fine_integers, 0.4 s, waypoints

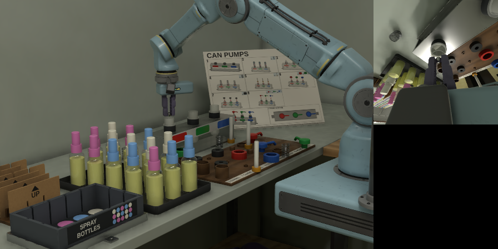R 693 40 922, 1 0 -100, -43 -91 0, 11. Base. Camera -595 1309 1298, 67 -71 -22, -73 -69 -2
69337,3970,92170,-30641,6837,-138,1053,0,0,0

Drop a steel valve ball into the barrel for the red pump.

69428,4002,91570,-30649,6835,-155,816,1,7,0
